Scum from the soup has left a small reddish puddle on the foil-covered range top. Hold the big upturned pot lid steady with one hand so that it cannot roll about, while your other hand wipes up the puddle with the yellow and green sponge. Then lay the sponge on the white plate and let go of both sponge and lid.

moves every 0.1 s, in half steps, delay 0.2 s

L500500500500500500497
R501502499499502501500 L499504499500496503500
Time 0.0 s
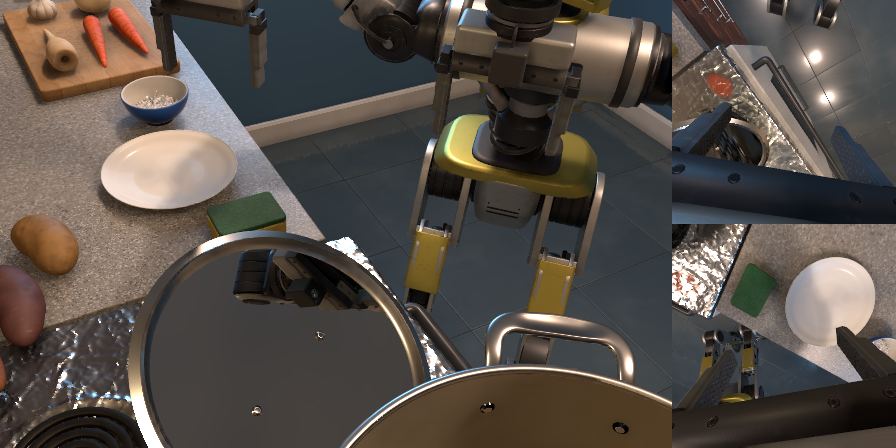C540 R463607446500600500405500531110e467571515 L544602407500600500595500470110e613562423

R504506499499504501497 L496510496503492508494
R507512496496508504500 L494520492504486516500
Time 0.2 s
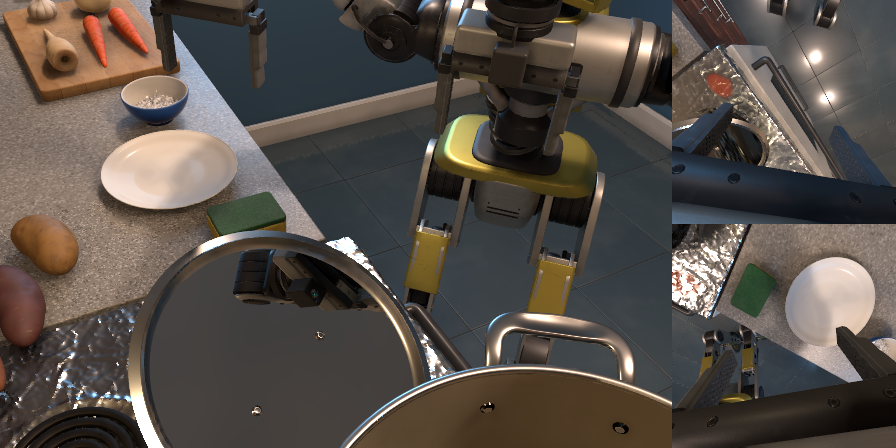C540 R463607446499600500405499532107e467571515 L544603407498600500596502471100e614562423

R511518491492514506500 L493526487505480524493
R514522491490516507500 L493530487505476527500
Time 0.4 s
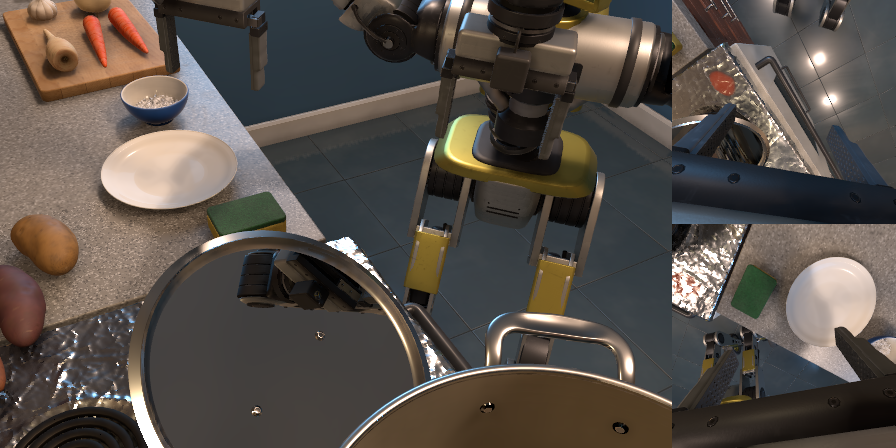C540 R464609445497600498406498535107e467571516 L543606406491600502597509477093e616562422

R515524490490518507495 L491530486505476527494
R517526488490520507500 L491532486506476528500
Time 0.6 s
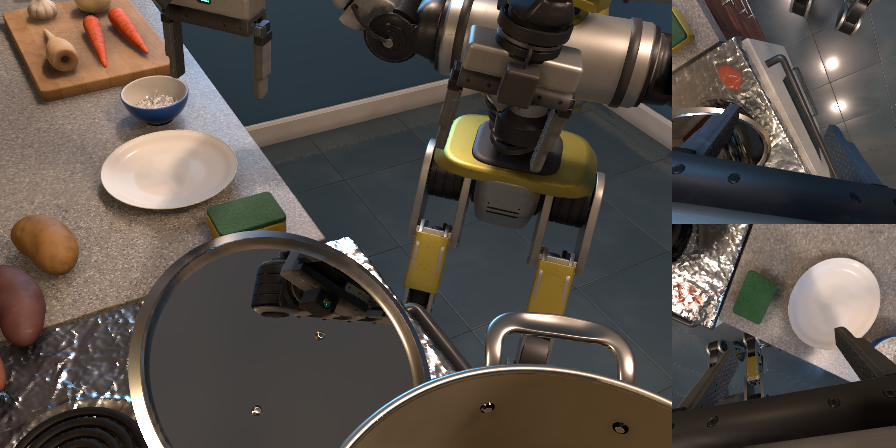C540 R465611444495600495408497540107e466571518 L542608405483599502597517485094e622563419

R515526490490520510500 L493530485506476528494
R515524490490520510500 L493528485505476527500
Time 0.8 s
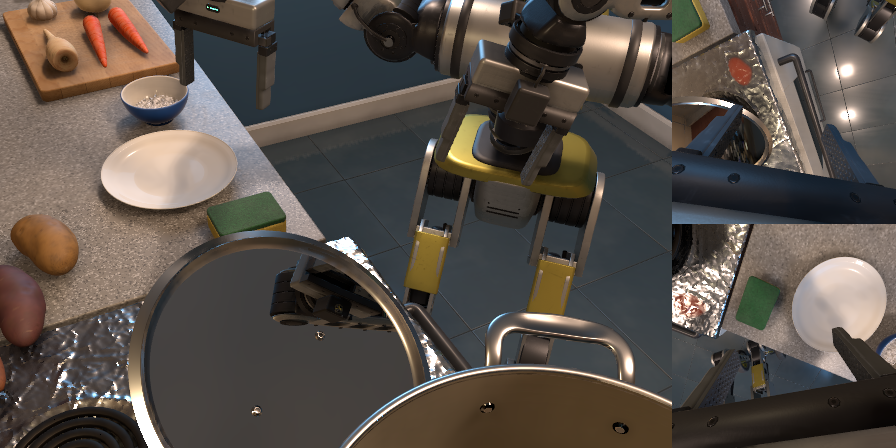C540 R467614443491599491413496548102e466572519 L541613403470595502595530496081e627565417

R515524490489518509495 L490528485505476527493e541510492
R514526489489518509500 L491530483507476527500e540510494
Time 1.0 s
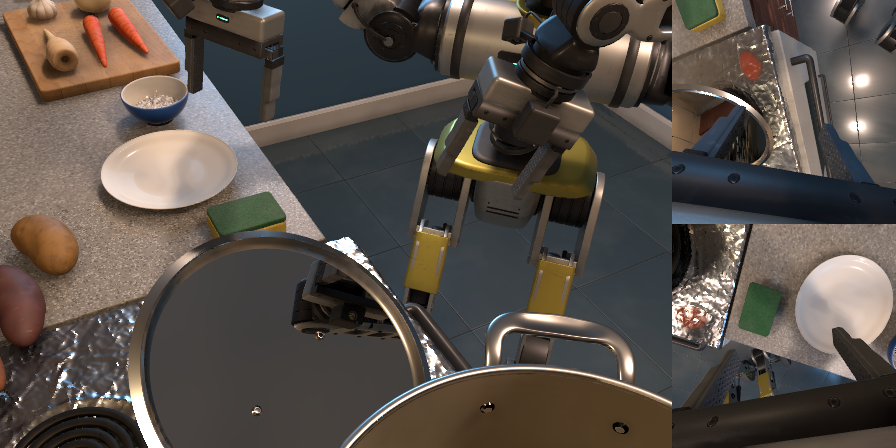C540 R469616442487599489416495553102e467571519 L541615402463593500593537503082e632567415

R515524490490520507500 L493528485506476528494
R515524490490520507500 L494530483506476528500
